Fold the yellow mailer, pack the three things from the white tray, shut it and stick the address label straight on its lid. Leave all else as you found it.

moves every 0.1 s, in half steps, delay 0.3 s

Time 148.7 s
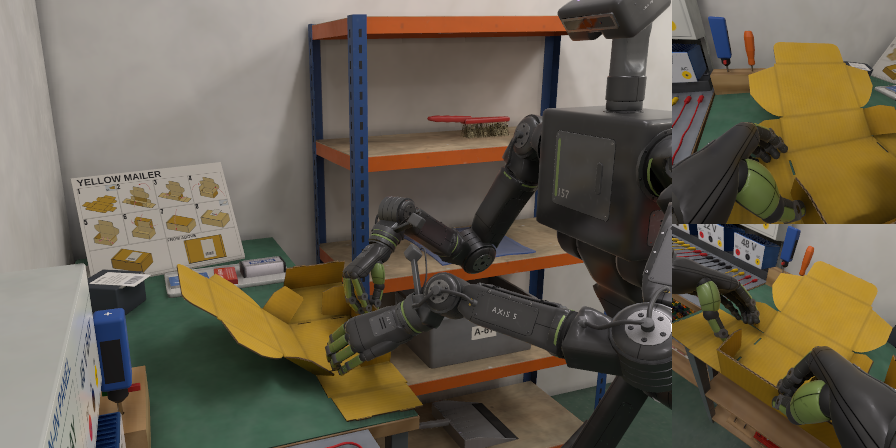C515 R513624531511595470410496456000t516540625i521552626m505551624r488548621l472549609e580616600 L503625496478577560595502532065t513497625i521417626m504417625r488416622l473417609e595589425

L513500546503510486500t504471498i500513498m500506499
L514500532502506490500t505455491i500521495m500510497
R502498500 L509498514t504458487i499521495m500512497
Lt499512501i500490501m500496501
Lt498532507i500482504
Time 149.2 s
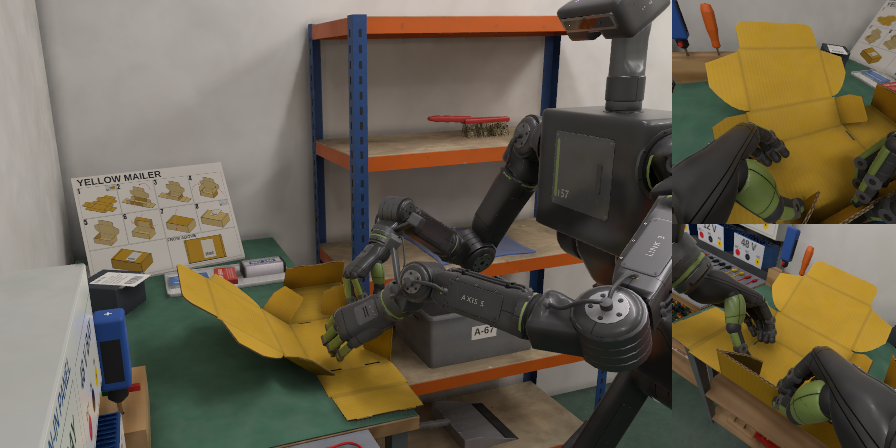C515 R513624531511595470410496456000t516540625i521552626m505551624r488548621l472549609e580616600 L504626510495576565597489521038t515480624i521429624m504425624r488422622l473420609e587587431

Lt498540508
Lt499527501
Lt500517499
Lt500509499
Lt500503500
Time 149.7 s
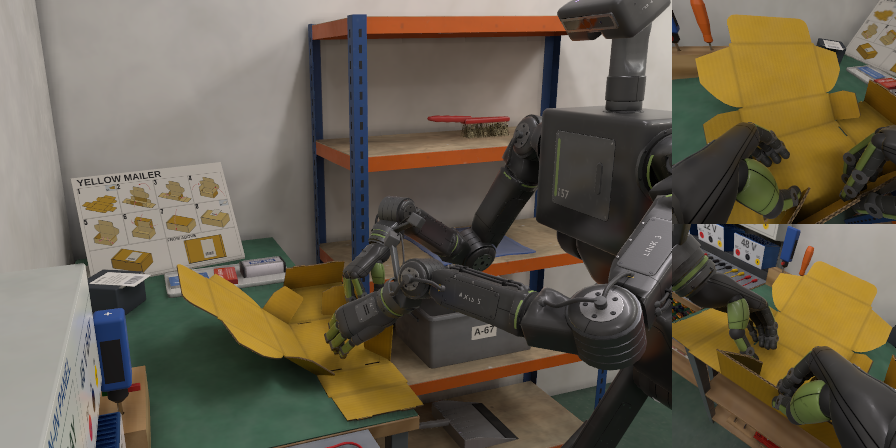C515 R513624531511595470410496456000t516540625i521552626m505551624r488548621l472549609e580616600 L504626511496576565597488521045t515483625i521424625m504423625r488422622l473420609e587588431

Lt500498500
Lt500495500
Lt500493500
Lt500492500
Lt500493500
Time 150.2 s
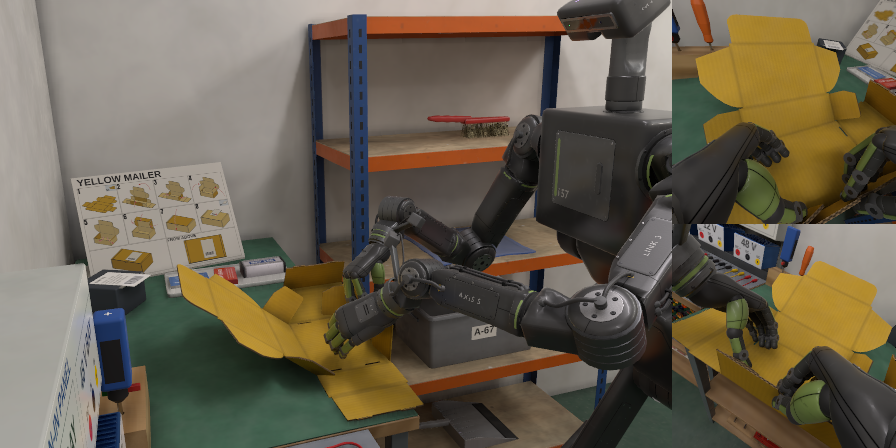C515 R513624531511595470410496456000t516540625i521552626m505551624r488548621l472549609e580616600 L504626511495576565597488521058t515496624i521423626m504423625r488422622l473420609e587588431

L497496485499498504500t500494500
L489496457497492512500t500495500
L494494435497486516500t500499500i500497500m500498500r500498500l500498500e530500468
L506490426497486516500t500501500
L510486424500490510500t500506500i500494500m500494500r500494500l500495500
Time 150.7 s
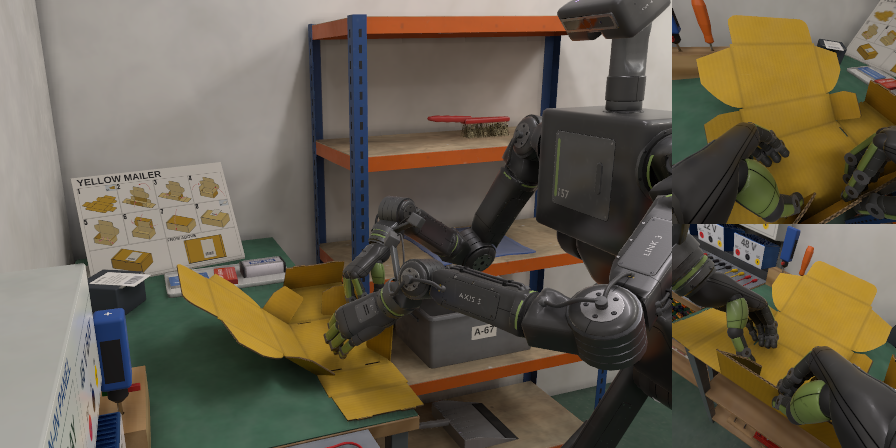C515 R513624531511595470410496456000t516540625i521552626m505551624r488548621l472549609e580616600 L504626510494576565597489522048t515486624i521423626m504423625r488422622l473420609e588588431

L509486430503496503500t500506500
L503486439505498497500t500509500i500493500m500492500r500493500l500493500
L494488452506498491500
L486494460507498485500t500508500i500492500m500492500r500493500l500494499
Rt504543474i497473486m499494497r501494497 L481494463506496483500i500495500l500496498
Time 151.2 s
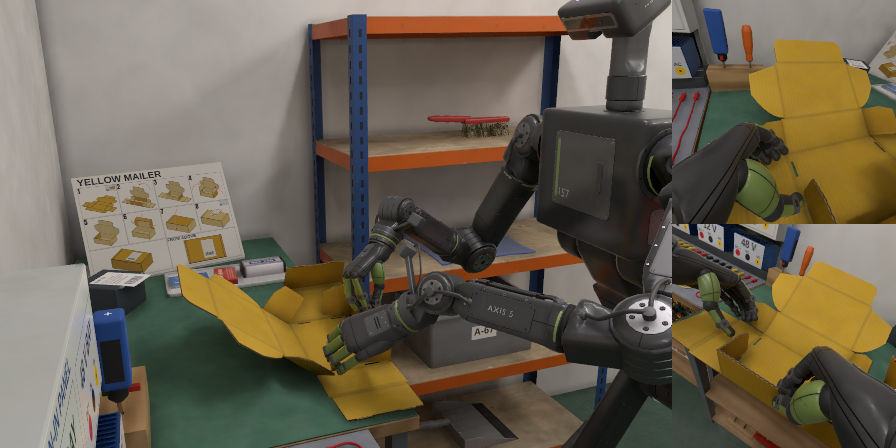C515 R513624531511595470410496456000t516540625i521552626m505551624r488548621l472549609e581616600 L504623490480575563595499531055t515488624i521418626m504418625r488417622l473415609e598586420

L483494464506496483500t500508500i500492500m500493500r500492500l500493497
L483494464506496483500m500495500
Rm501496498 L481496465508496481500t500508500i500493500m500493500r500492500l500493497
L478498471511498480500i500495500l499493497
L474502480513500478500t500506500i500494500m500494500r500494500l499493497
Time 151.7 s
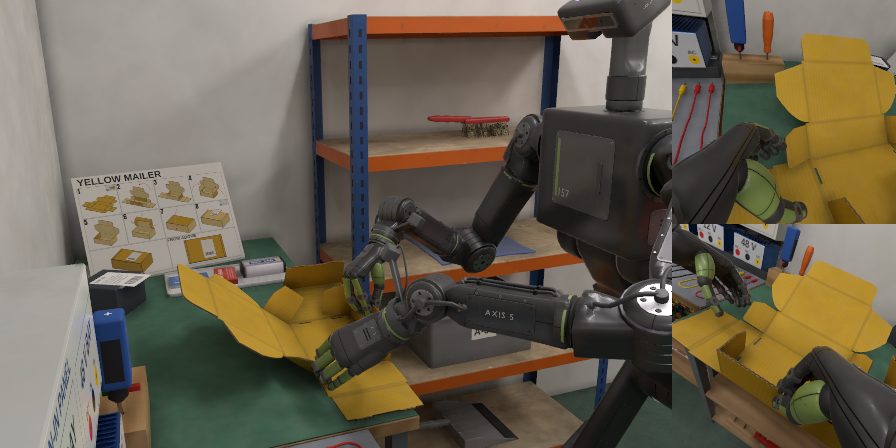C515 R513624531511595470410496456000t516540625i521552626m504551624r488548621l472549609e581616600 L500622478488573567593485533075t515498624i521408626m504408625r488408622l473409608e597580416

L466506495518502475500
Rm500494497 L464510506522502472500t500503499i500497499m500496500r500496500l500496498
L464510515524504475500i500499500l500498499
L472508514518504481500
L490504510508502490500
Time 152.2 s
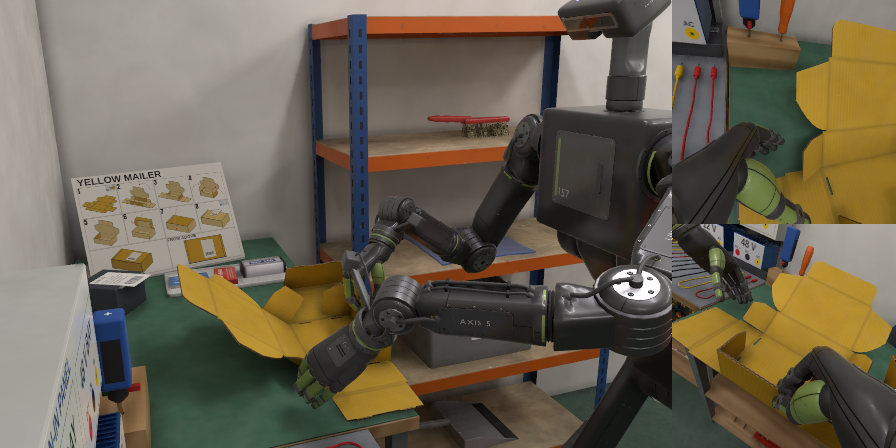C515 R513624531511595470410496456000t516540625i521552626m505551624r488549622l472549609e581616600 L493622472502565576587462531095t515508624i521398625m504399625r488398622l472400604e588577422

hold
hold
hold
hold
L495498521502500502500t500499501i500501500m500501500r500501500l500501500
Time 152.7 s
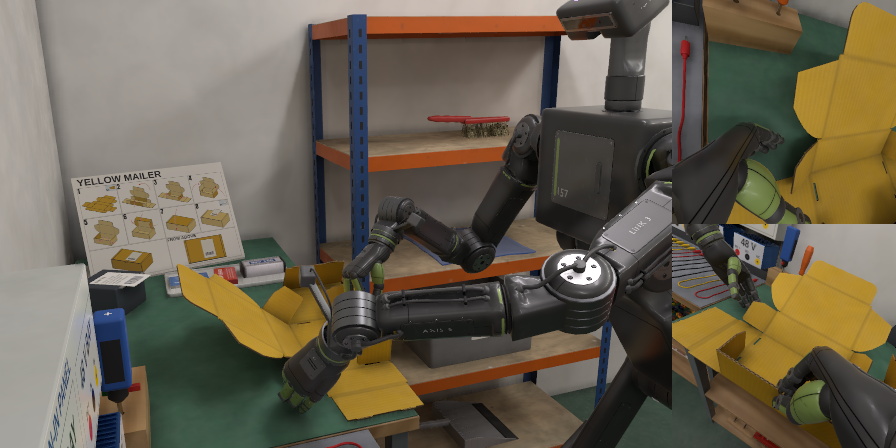C515 R513624531511595470410496456000t516540625i521552626m504551624r488549622l472549609e581616600 L487624475513553584581445522096t515509623i521397625m504397625r488396622l472398603e578576435

L488498545505500503500t500497501i500502500r500503500l500502501
L488496555505500503500t500498501i500502500m500502500
Rt503543474m500495498r501493496 L489494553505500503500t500498500m500501500l500499500
L493494550507498506500m500502500l500501500
L501494543510494508500t500501500i500498500m500499500r500498500l500499500e506512499
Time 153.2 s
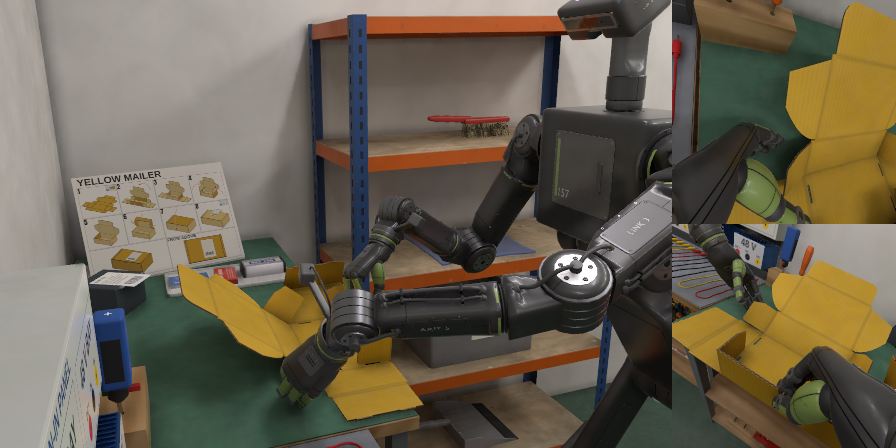C515 R513624531511595470410496456000t516540625i521552626m504551624r488549622l472549609e581616600 L486624480513552584582446521096t515509624i521399625m504398625r488397622l472399604e577577437

L516490532513488515500
L530486521516484522500t500505499i500496499m500495500r500495500l499495497
L539486517517482524500
L539488517517482524500t501504498i500496498m500495499r500495499l500494497
L537492518517486526500t501504498i501496498m500496499l499493496
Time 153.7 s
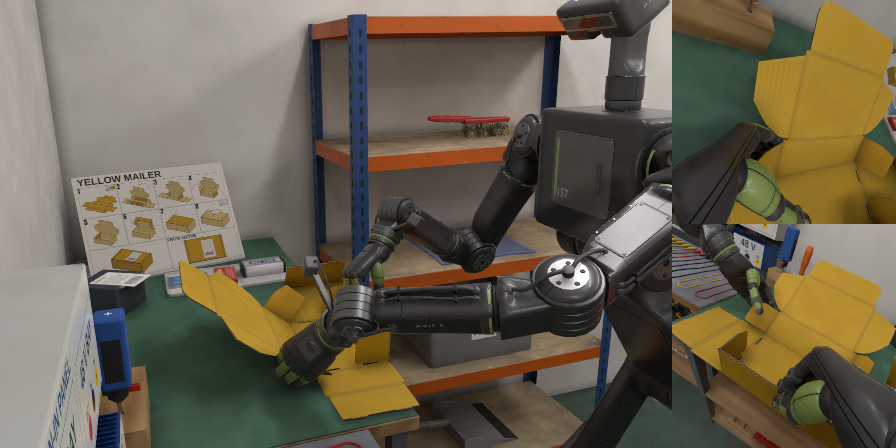C515 R513624531511595470410496456000t515540625i521552626m503551624r488548621l472549609e581616600 L485622492505546589585451521096t515508624i521397625m504398625r488398622l472401605e579580438

L537496520514488528500i501496498r500497498l500496498
L535500518512488531500r500498499l499496497
L532504515508490530500
L522502511504494517500i500502501l500499499
hold
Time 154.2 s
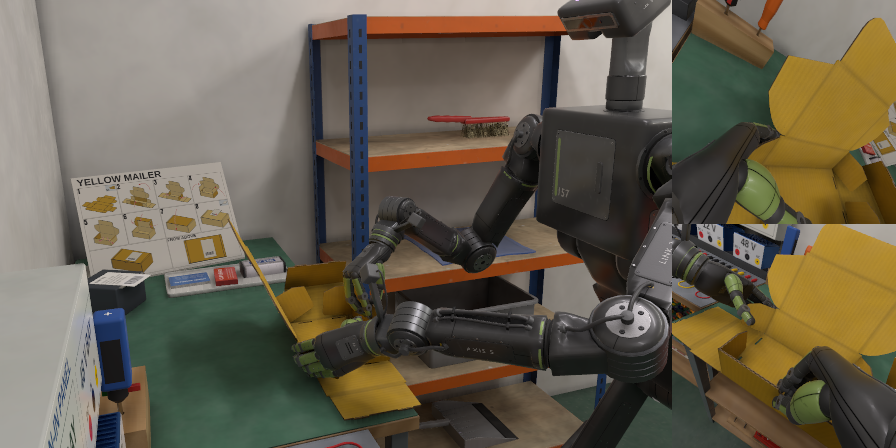C515 R513624531511595470410497456000t515540625i521552626m503551624r488548621l472549609e581616600 L493620497481531593591469528096t516513622i521389622m504391624r488392621l472394601e594591427

Li500503502
Li500503502
Lt500498501r500503501l500502501
L505498503499502504500t500495501i500506502m500503500r500507501l500504503
L507500504499502506500t500488503i500509503m500505501l500504503
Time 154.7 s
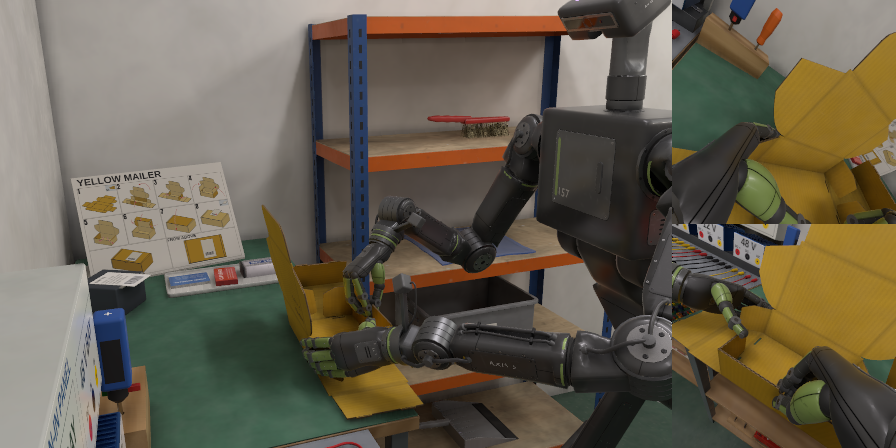C515 R513624531511595470410497456000t515540625i521552626m503551624r488548621l472549609e581616600 L497620499473524593593481532096t516514622i521389622m504390624r488390620l472393600e601597428

L510500502499504506500t500477504i500515504m500508501r500502501e492484488
L509500504499504506500t501465502i499520504m500510501r500508502e490482488
Lt501467500i499519504m500509501r500508502e493490494
L503498503t499518497i500495499m500497500r500499500l500499499
Lt499530498i501488497m500494500
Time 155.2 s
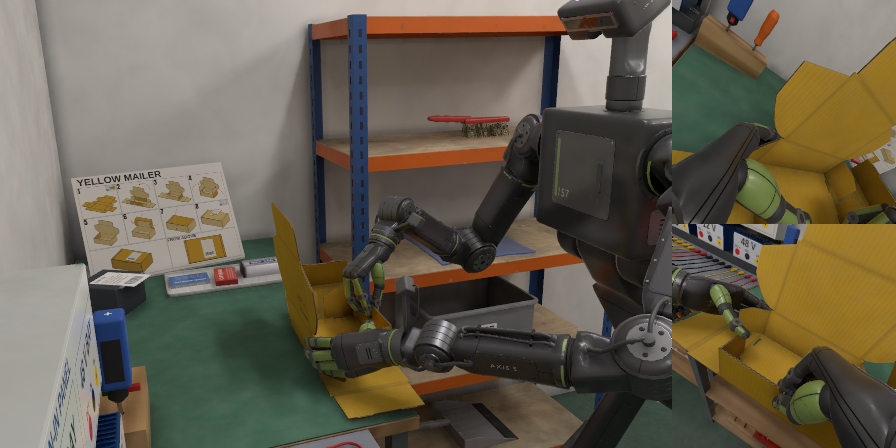C515 R513624531511595470410497456000t515540625i521552626m503551624r488548621l472549609e581616600 L498621499473524593594484531093t516503624i521396624m504395625r487394621l472397603e601596426

Lt499531498i501486496r500495499
Li501492497
hold
L504496501
Li500503501
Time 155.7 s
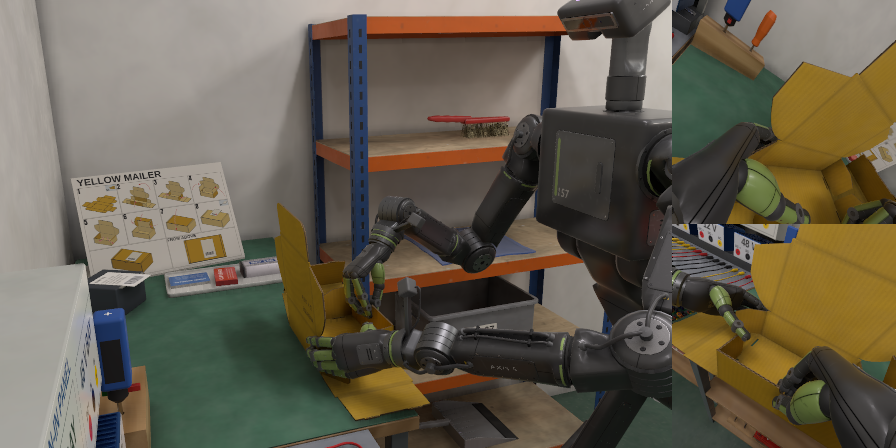C515 R513624531511595470410497456000t515540624i521552626m503551624r487549621l472549609e580616600 L498621499474524594594485530096t515507624i521394624m504396625r487395622l472400604e600595425

Li500505502
Li500508503
Li499509503
Li499510503
Li499509502
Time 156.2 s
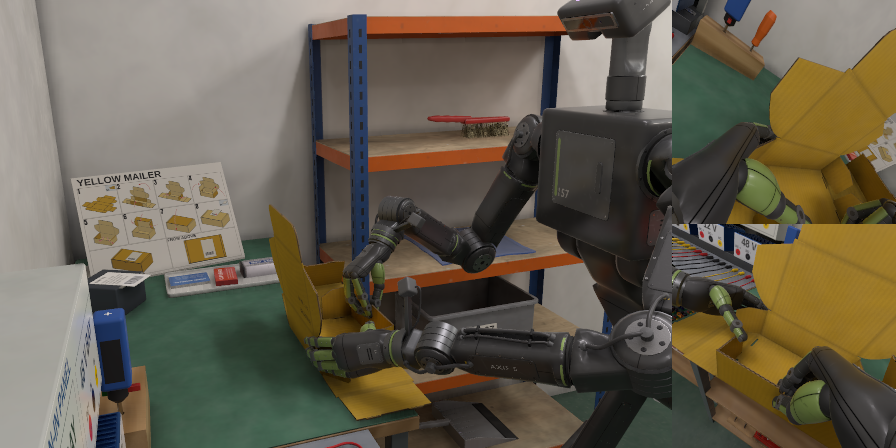C515 R513624531511595470410497456000t515540625i521552626m503551624r487549621l472549609e580616600 L498621499474523594594485530096t515510624i521392623m504395625r487395621l473400604e600595425

Li500508502
Li500506501
Li500506501
Li500505501
hold
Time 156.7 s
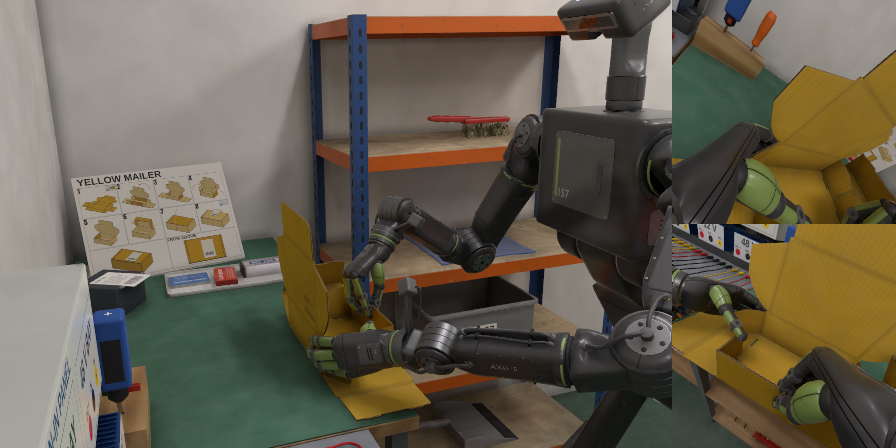C515 R513624531511595470410497456000t515540624i521552626m503551624r487549621l472549609e580616600 L498621499474523594594485530096t515510624i520402626m504395625r487395621l473400604e600595425

Lt500503499i500500501m500497500r500497500l499495497
L503498503t500501500i500502501m501500500r500500501l499497498
L503498505500498502500t500505497i500495499m500495498r500495498l500493496
Rt502542474i497472485m501495497r502494497 Lt500504498i500493498
L505500505499498504500t500504498i501491497
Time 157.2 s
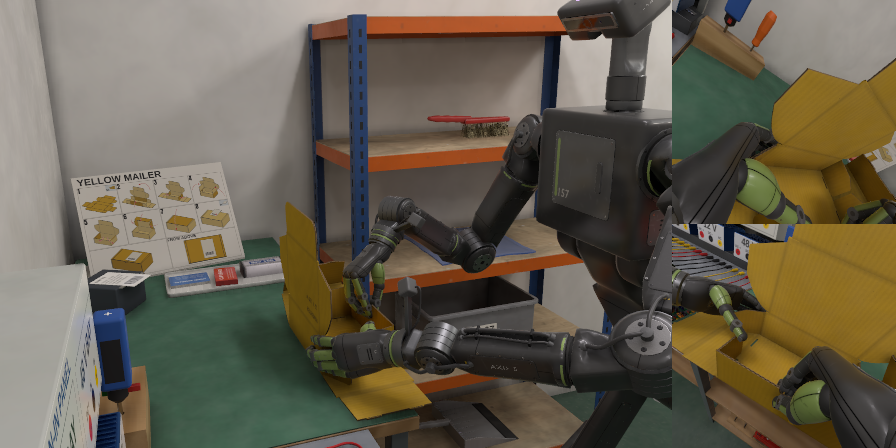C515 R513624531511595470410497456000t515540625i521552626m503551624r487549621l472549609e580616600 L498621499474524594594485530096t515511623i521404627m504395625r487394621l472399604e600595425

L503500503497498505500i501492497l499497498
Li501493498
Ri497472485r500495497 Lt500501500i500494497
Li500495497l500499499
hold
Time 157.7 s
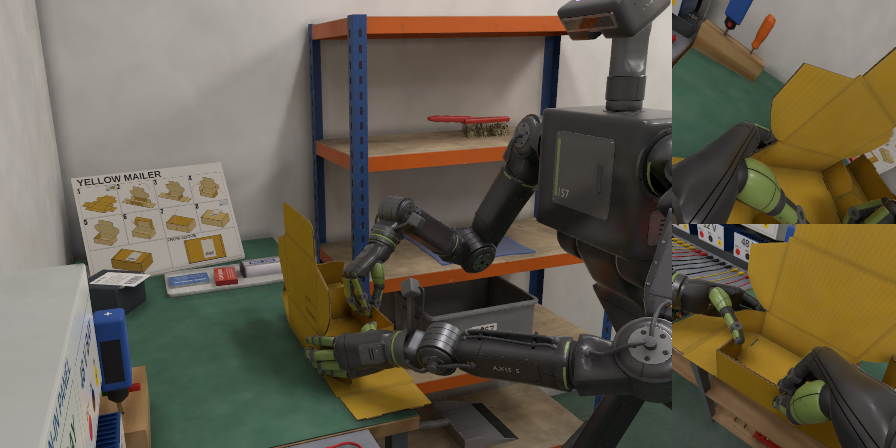C515 R513624531511595470410497456000t515540624i521552626m504551624r489549621l472549609e580616600 L498621500471524593594488532096t515516621i521395624m504390623r487389619l472393600e602598428

Lt500499500
hold
Li500501501l500498499
Li500502501
L502498500500500502500l499498498
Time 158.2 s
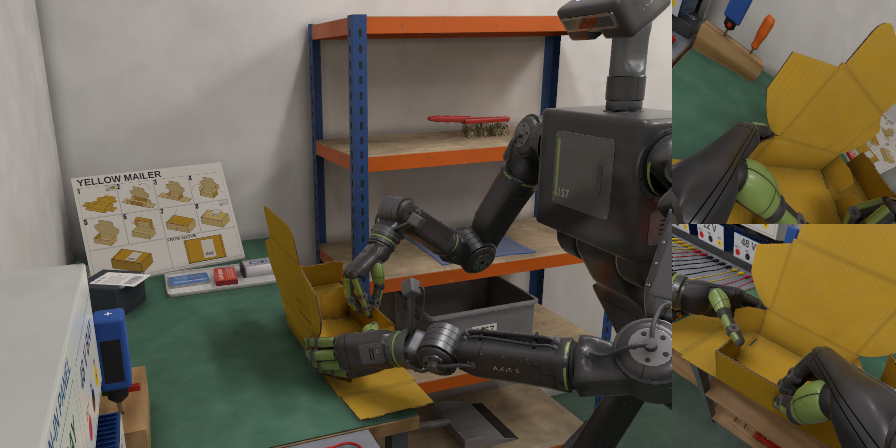C515 R513624531511595470410497456000t515540624i521552626m504552624r488550621l472549609e580616600 L498621500471524593594488532096t515517621i521388621m504390623r487389619l473395602e602599428

L502500500499500504500t500498501i500503501m500502501r500502501l499500500
L506498501t500493502i500505502m500502500r500506502l499503502
L508498500500498502500t500485503i500509503m500504500
L506498499t500480504i500512504m500505501
Rt503542475m501494497r501493497l501498499
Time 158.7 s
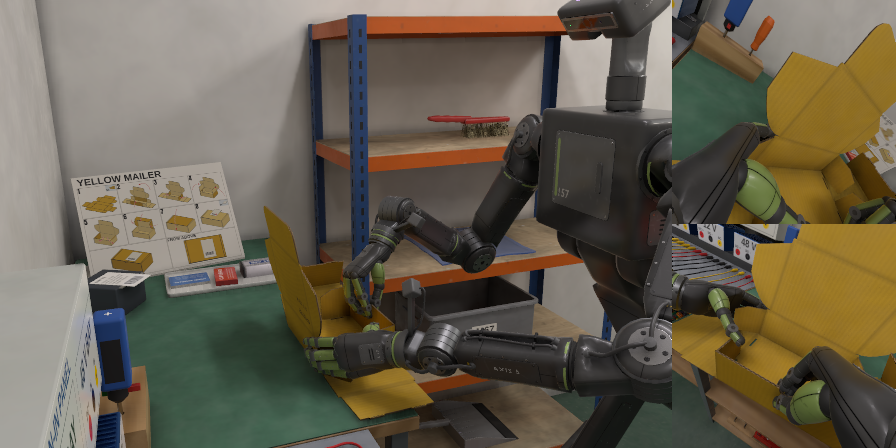C515 R513624531511595470410497456000t515540624i521552626m504552624r487550621l472549609e580616600 L498621500471524593594490532096t515516621i521389621m504390623r487390620l472395602e602598428

Lt500490501i500507502
Lt500516497i500495499m500497500r500496499l500497498
Li500492499m500496500
Rm500493497r502492496 Lt500518497i500492498
Lr500499500l500498499
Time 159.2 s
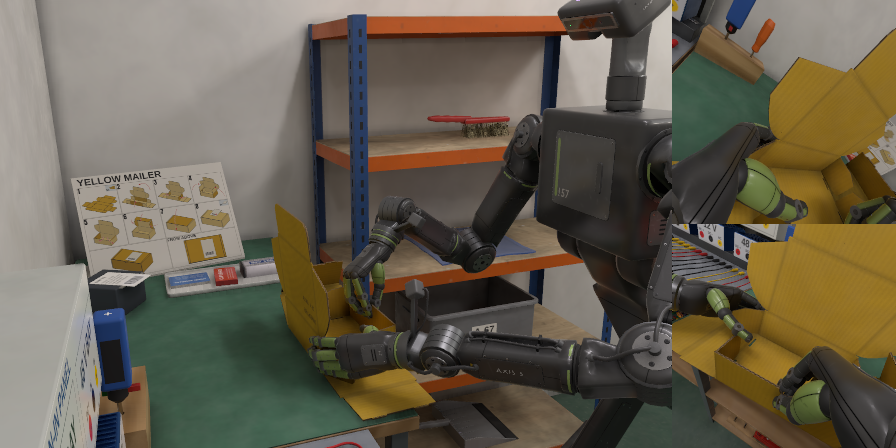C515 R513624531511595471410497456000t515540624i521552626m504552624r487550622l472549609e580616600 L499622499470524592594490533083t516495626i521399625m504396625r487395621l472397603e604600428

hold
hold
Li501502501
hold
Li501503501
R502498500 L502500500i500503501
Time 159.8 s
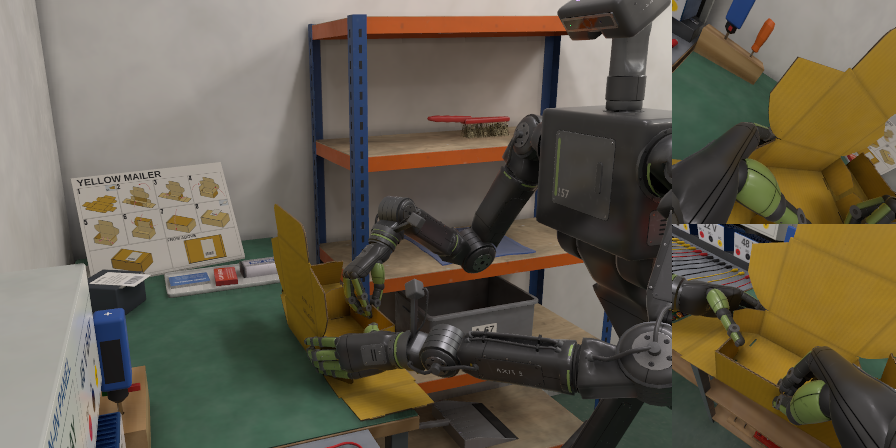C515 R513624531511595470410497456000t515540624i521552626m504551624r487549621l472549609e580616600 L499622499470524592594491533096t515514622i521390623m504392625r487391621l472394601e604600428

R502500502502502500500 Li500503501
L504500501
Lt499500500
hold
Li499502501
Rt502535482i497477489m500495497r501494497l500499500 Lt499499500
Rt500514495i499491497m500498499r501498499 L501498504500502500500
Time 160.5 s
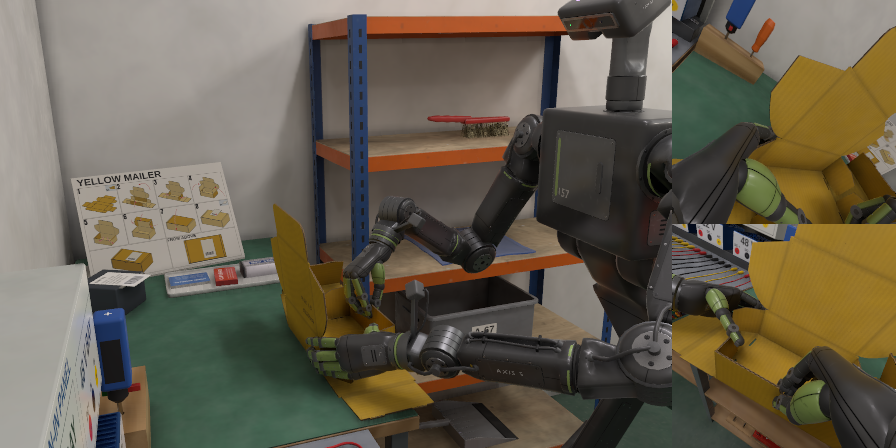C515 R513624531511595471410497456000t515540624i521552626m504551624r487549621l472549609e580616600 L499622499470524592594491533096t516514622i522392623m504392625r487391621l472394601e604600428

Rt500499500i500501500m500501500r500501500l500501500 L501498504500504500500i499503501
Rt500497499i500504500m500503500r500503500l500503500 L503498507500506500500
Rt500501499i500501500m500501500r500501500l500501500 L503500505t498500500
R502498500t500500499i500507501m500502500r500502500l500503500 L502500500i500502500
Rt499495500i500512500m500508501r500509500l500509500
Rt499489499i500518499m500512500r500515500l501514500
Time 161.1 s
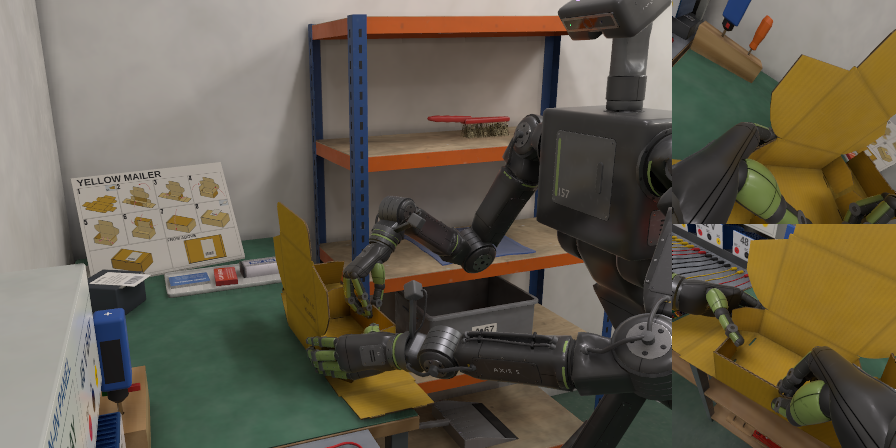C515 R513624531511595471410497457001t515537625i521552626m504552624r487550621l472549609e580616600 L499622500472524593595490530096t516513622i521393624m504392625r487391621l472394601e600595425

Ri500515499m500510501r500513500l500514500 Lt497500499
Rt500495500i500506499l500508500 Li500499500
Ri500499500m500502501l500505500 L502496502500502500500t500501500
Rl500503500 Lt501501500
Rt501498500i500502500m500505500r500504500l500506500
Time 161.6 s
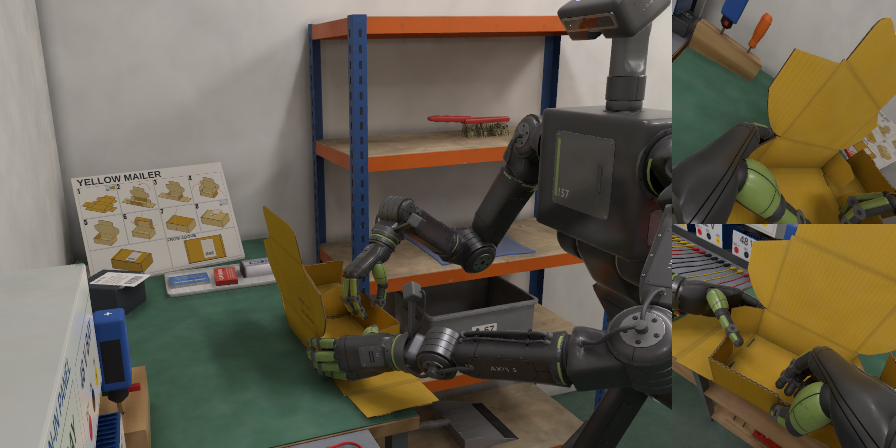C515 R513624531511595471410497457023t514527624i521567626m504563625r487564621l473563609e581616600 L499622500473524593595490530096t514513622i521394623m504392625r487391621l472394601e599592424

Lt501500500i501501501
Lt501500500
Rt501499500
R502494500t501499500i500501500m500501500r500501500l500501500
R502466500
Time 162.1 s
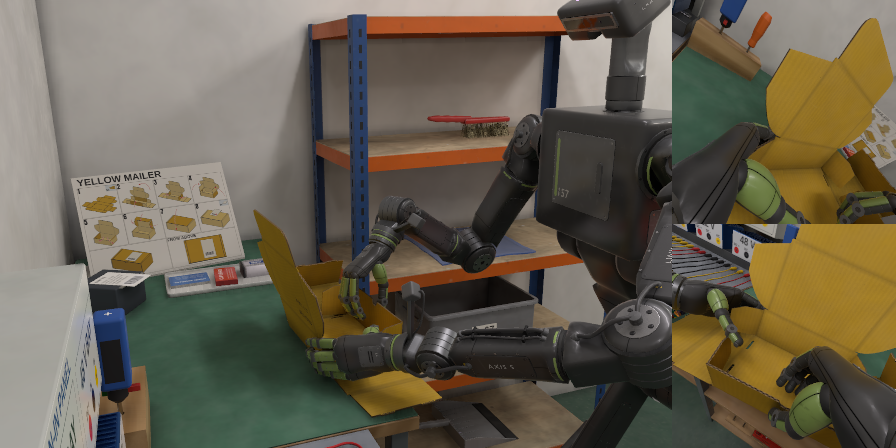C515 R513624531511595471410497457030t515524624i521569626m504568625r487569621l473571609e580616600 L499622500474524593595490529096t515514622i521392623m504392625r487391621l472394601e597590423

R502434500500500502500i500501500m500501500r500502500l500502500
R498422508498498508500r500501500l500501500
R493428515495494513500
R488448526492490519500t500501500 Li500500499
R485468533488490526500
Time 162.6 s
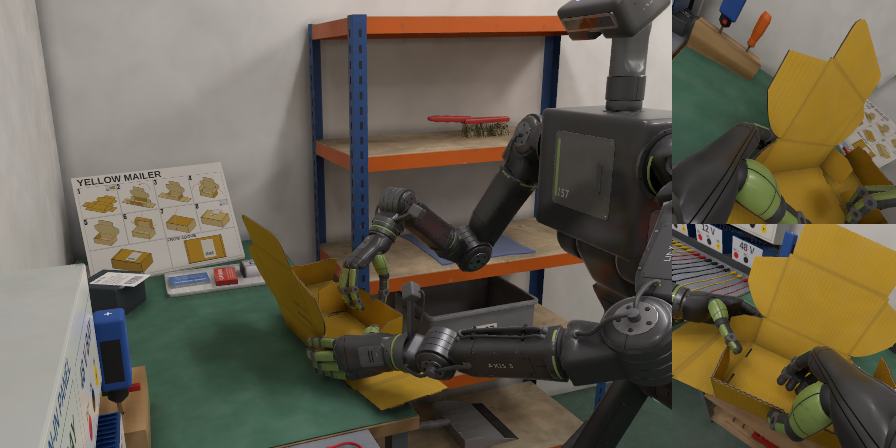C515 R513615532509595471410495457034t515521625i521570626m504571625r487571622l473573609e575613600 L499622500474524593595490529096t515514622i521393624m504392625r487391621l472394601e596589423

R484480537486488528500 Li500499499
R483484539487488530500 Li500496498
R484486537487488530500 Li500495497
R482486537487488530500 Li500494497
R482486537487490530500 Li500494496
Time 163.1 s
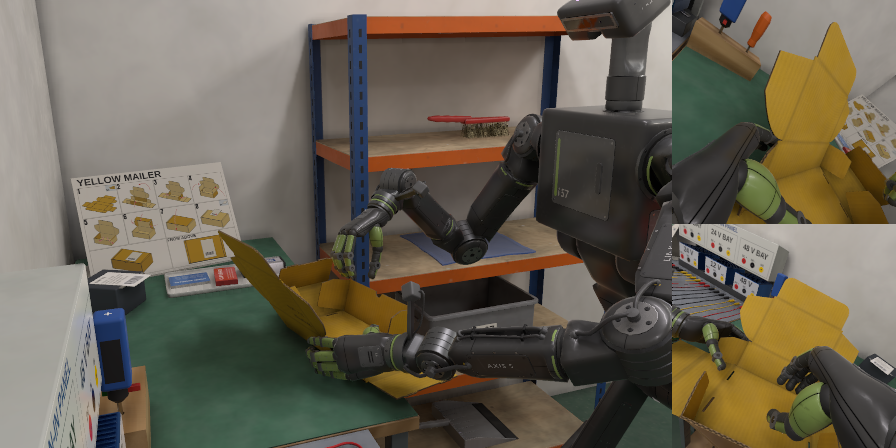C515 R508604539492592462418472450033t516522624i521571626m504571625r487571622l473573609e580612609 L499622500474524593595490529096t515514622i521397625m504392625r487391621l472394601e596588423

R482486537486490528500i500501500m500501500l500501500e531502519 Li501493496
R482486537486488528500e524500513 Li501493496
R482486537487488530500
R481488539489490530500 Li500498499
R479490538487490530500 Li500501501
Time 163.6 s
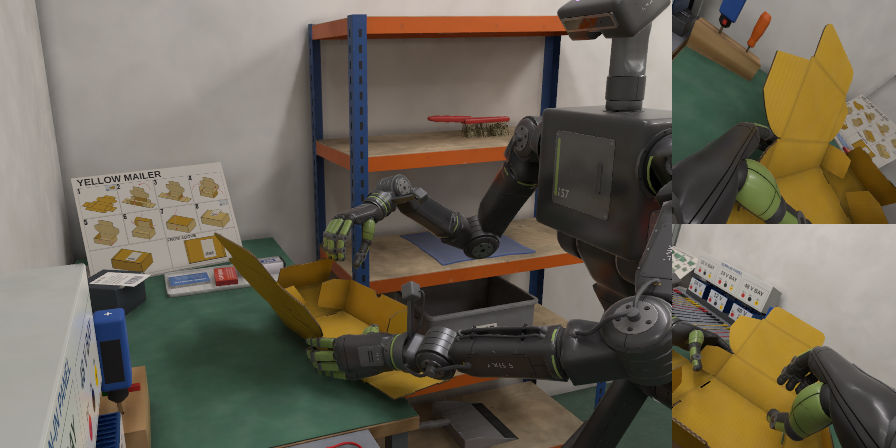C515 R502601548474583450433447447033t516522624i521571626m504571625r487571622l473573609e588612616 L499622500474524593595490529096t515514622i521392622m504392625r487391621l472394601e596588423

R477500542487488530500
R471512547488488528500 Li500503502
R469530547491492521500 Li500503502
R470548543495496511500 Li500504502
R473560539
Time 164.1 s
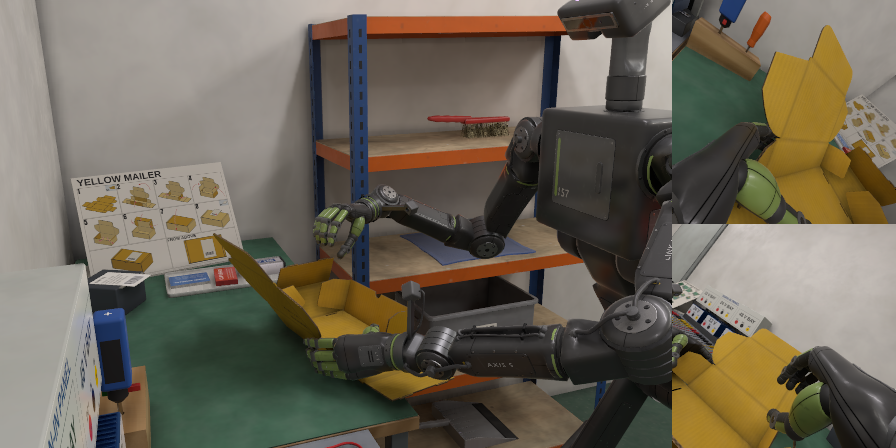C515 R495598559459566437457425449034t516522624i521572626m504572625r487571622l473574609e591613616 L499622500474524593595490529096t515514622i521388621m504392625r487391621l472394601e596588423

R476560536t499500500 Li500503501
R485538521 Li500501500
R496512507
hold
L504496499
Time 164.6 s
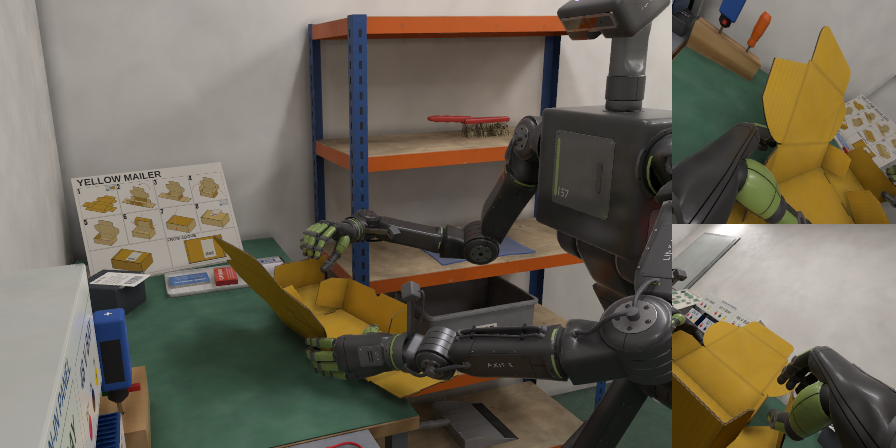C515 R486612572455558432467419452034t515522624i521572626m504572625r487572622l473574609e586614610 L499622500474524593595490529096t515514622i521393623m504392625r487391621l472394601e596588423

hold
hold
R500498498
R500496498
hold
hold
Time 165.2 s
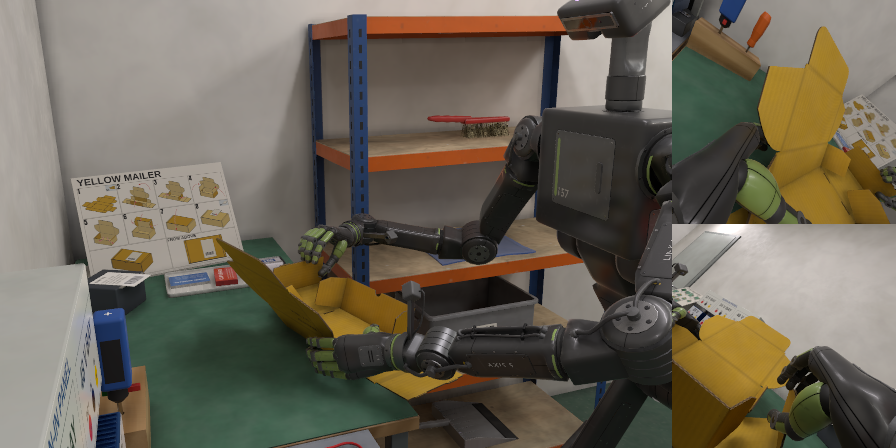C515 R486613572455559433467419451034t515522624i521572626m504572625r487572622l473574609e586614610 L499622500474524593595490529096t515514622i521393623m504392625r487391621l472394601e596588423

hold
R512492492
R523484489
R529478490
R534476495
R542470497
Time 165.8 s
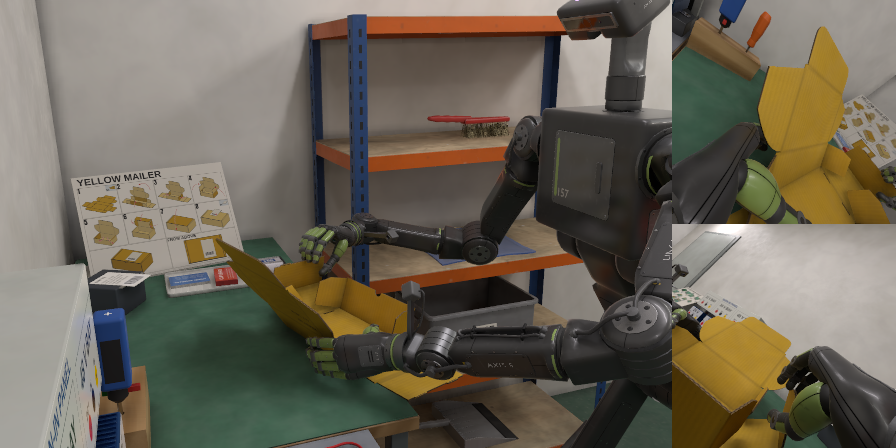C515 R487612571455559433467419451034t515522624i521572626m504572625r487572622l473574609e587614611 L499622500474524593595490529096t515514622i521393623m504392625r487391621l472394601e596588423

R548468496500500500500
R556468488503500495500
R560472476506500489500
R554486469511502480500
R545498465514502472500
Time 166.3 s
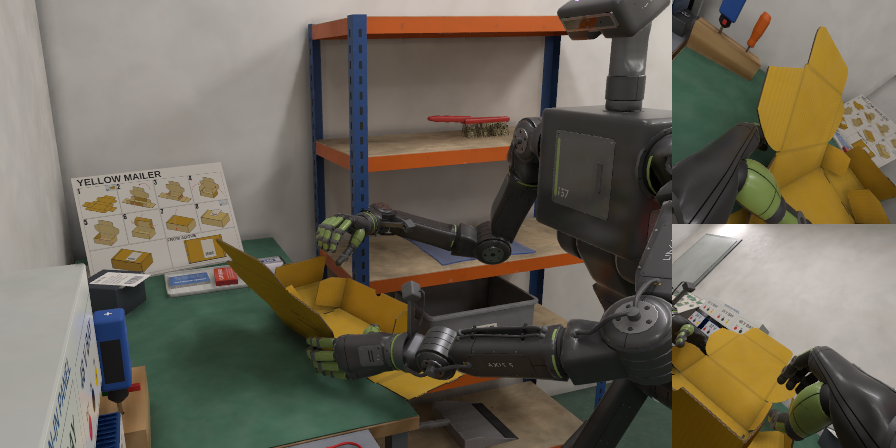C515 R498605570455560433466420451034t515522624i521572626m504572625r487572622l473574609e596615613 L499622500474524593595490529096t515514622i521393623m504392625r487391621l472394601e596588423

R537504463517502469500
R535508463517504469500
R533506462517504469500 Li500499500
R535506463517502469500
R532506464517504469500
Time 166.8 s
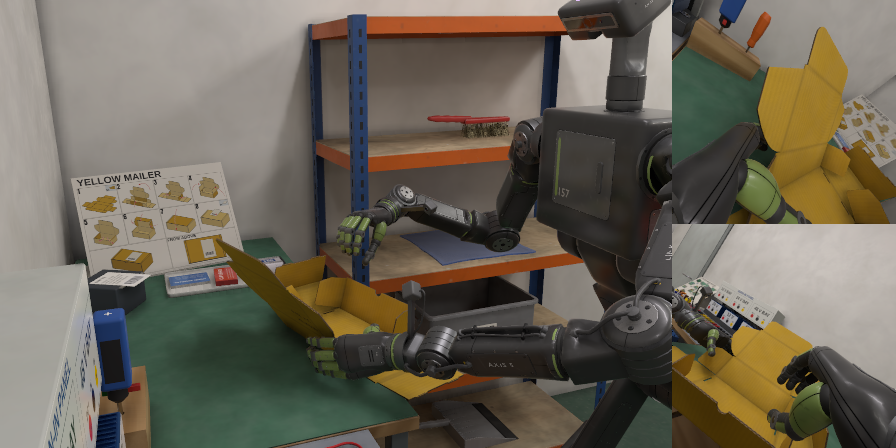C515 R511604561470577443448437442034t515522624i521572626m504572625r487572622l473574609e603611623 L499622500474524593595490529096t515514622i521393623m504392625r487391621l472394601e596588423

R530510466515504468500i500499500m500499500l500499500 Li500501500
R521524468513504476500
R512534474510502484500
R505522485504500491500
hold
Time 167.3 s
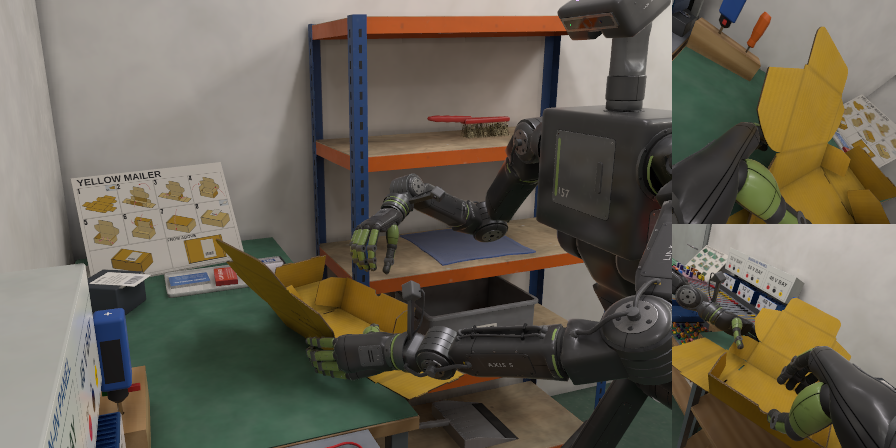C515 R520608552492590457432464437034t515522624i521571626m504571625r487572622l473574609e596605629 L499622500474524593595490529096t515514622i521393623m504392625r487391621l472394601e596588423

hold
R504498501
hold
R500500498t500501500
R497514495
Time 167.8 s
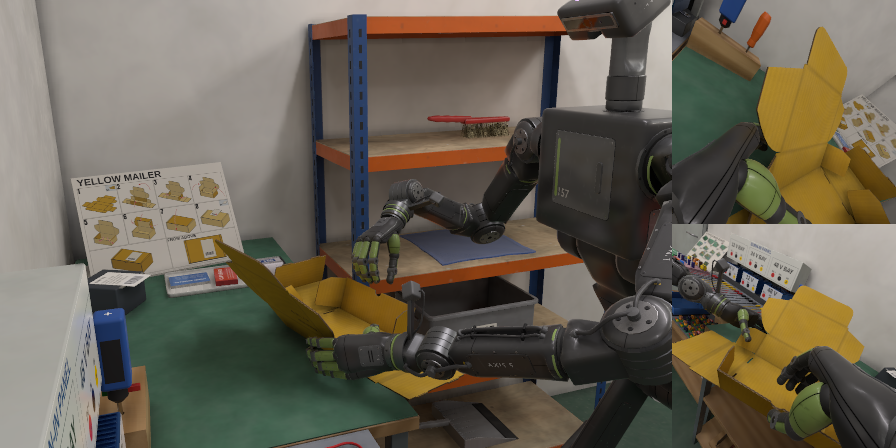C515 R521613550497592460429470436033t515522624i521571626m504571625r487572622l473573609e593606627 L499622500474524593595490529096t515514622i521393623m504392625r487391621l472394601e596588423

R493528494500500498500i500499500m500499500r500499500l500499500
R493534494
R493532492502500498500t500502500i500498500
R493532492t500501500i500499500r500499500
R493530494
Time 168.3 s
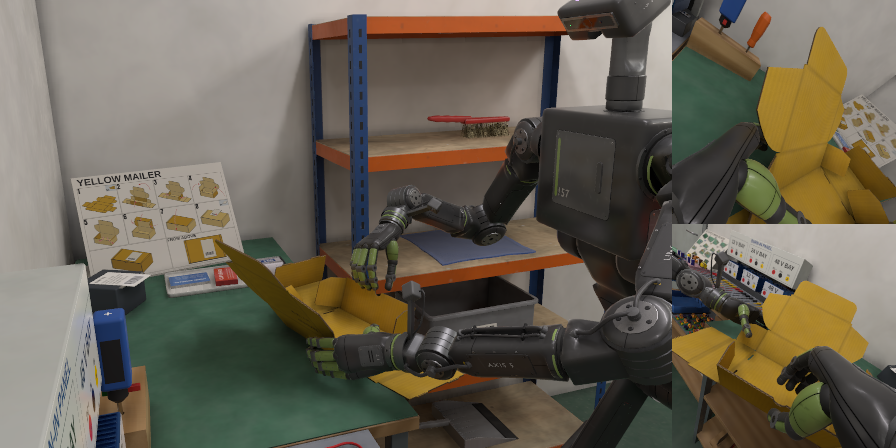C515 R519617549498592460429471436032t515523624i521570626m504570625r487571622l473573609e594607626 L499622500474524593595490529096t515514622i521393623m504392625r487391621l472394601e596588423

R497518497
hold
hold
Rt500504500i500497500m500496500r500496500l500496500
Rt500508499i500495499m500498500
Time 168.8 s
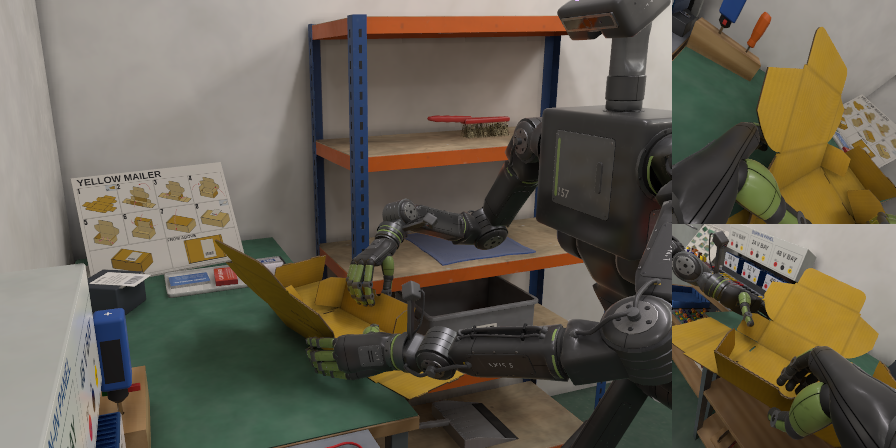C515 R517625548499592461429472435030t515524624i521569626m504570625r487570621l473573609e594609624 L499622500474524593595490529096t515514622i521393623m504392625r487391621l472394601e596588423

Rt500503500i500497500m500496500
Rt501508498i500494499m500498499
Rt500502500i500497500m500495500r500496500l500495500
Rt500507498i500496499m500498499
Rt499499501i500499500m500497500
Rt500507498i500495499
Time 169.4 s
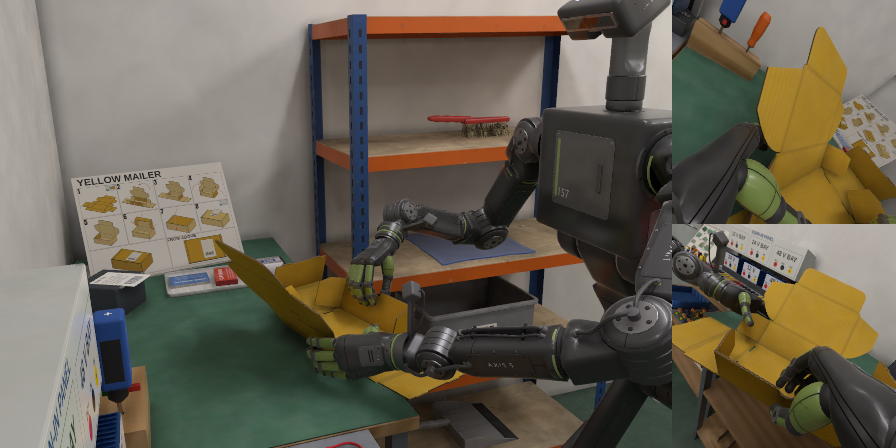C515 R517625548499592461429472435020t515530624i521565625m504566625r487566621l473569609e594609624 L499622500474524593595490529096t515514622i521393623m504392625r487391621l472394601e596588423

Rt500497502i500501501
Rt501506498i500497499m500498499
Rt500499502i500499501m500496501r500496500l500496500
Rt500505498i500497499m500499500
Rt501515495i499492498m500496499
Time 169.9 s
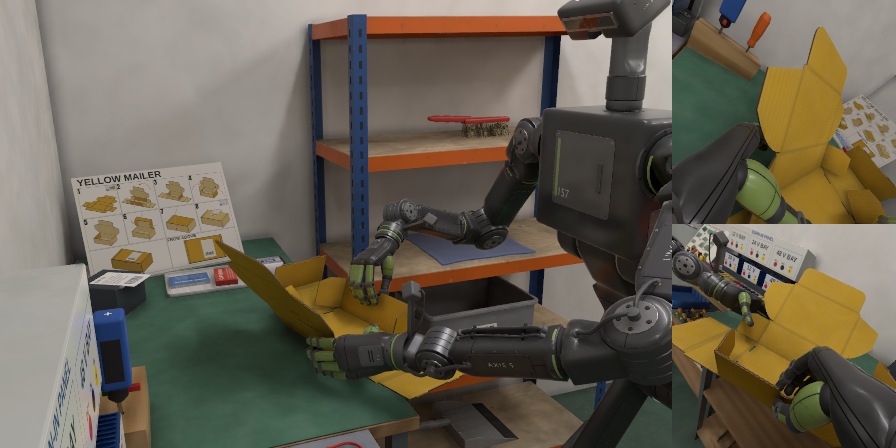C515 R517625548499592461429472435011t515535624i521560625m504562625r487562621l473564609e594609624 L499622500474524593595490529096t515514622i521393623m504392625r487391621l472394601e596588423

Rt500504499i500498499m500499499
Rt501511497i500494499m500496499r500495500l500496500
Rt502513495i500491497m500496499
Rt502518492i499489496m500495498
Rt504529484i499482491m501493497
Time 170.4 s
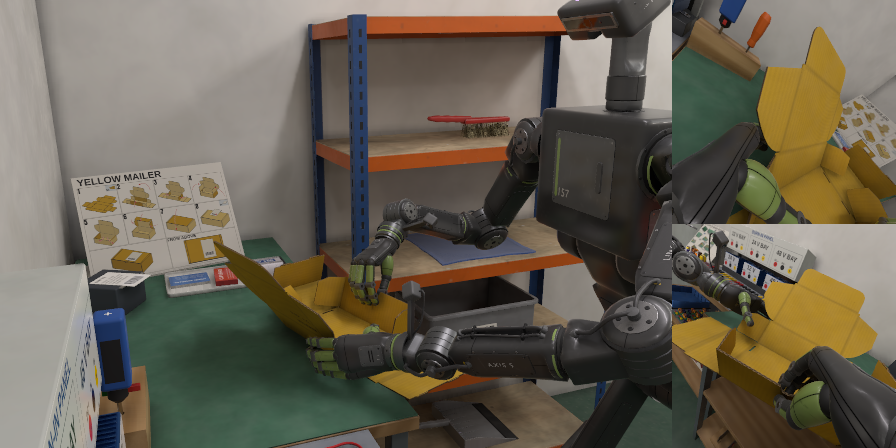C515 R517625548499592461429472435001t515541622i521557624m504558624r487558621l473560609e594609624 L499622500474524593595490529096t515514622i521393623m504392625r487391621l472394601e596588423

Rt505532481i498479490m501492497
R502498498t505533480i497478489m501491496r501494497l499498500
hold
Rt503533480i495477489m500491496l500498500
Rr501495498
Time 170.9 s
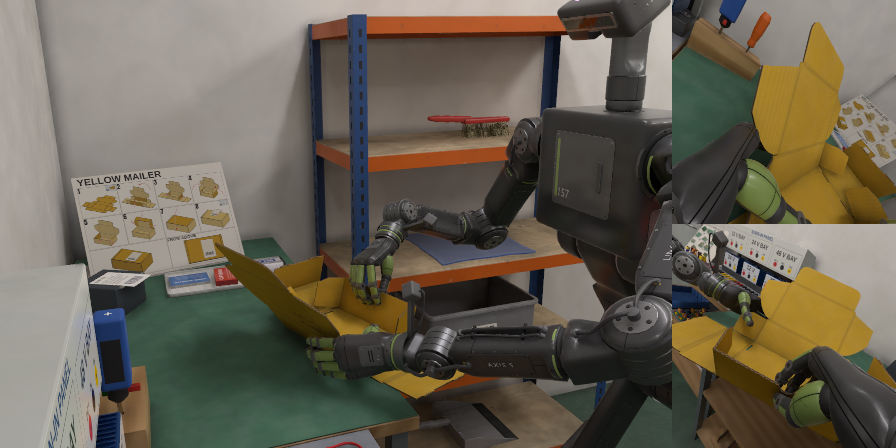C515 R517625548499592461429472436000t518543622i526555625m505555624r487555622l473557609e594609624 L499622500474524593595490529096t515514622i521393623m504392625r487391621l472394601e596588423

Rt503532480
hold
hold
hold
hold
hold
